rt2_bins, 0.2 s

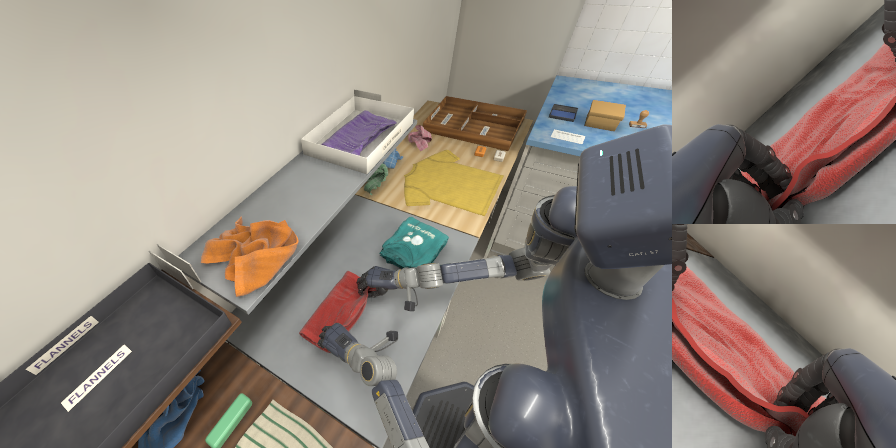R 497 -99 19, 39 11 -91, 88 24 40, 8, tips 17 39 122, 21 62 125, 4 62 125, -13 58 122, -28 59 110. L 500 91 18, 39 -10 -92, -88 24 -40, 6, tips 18 -40 122, 21 -61 125, 4 -61 125, -13 -57 122, -28 -58 109. Base. Camera 186 429 978, 43 -56 -71, -84 -54 -8

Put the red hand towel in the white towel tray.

0 129 128 132 127 127 127 254 128 128 128 128 128 128 128 128 128 128 128 128 128 128 128 129 128 132 127 125 129 254 128 128 128 128 128 128 128 128 128 128 128 128 128 128 128 128 128 128
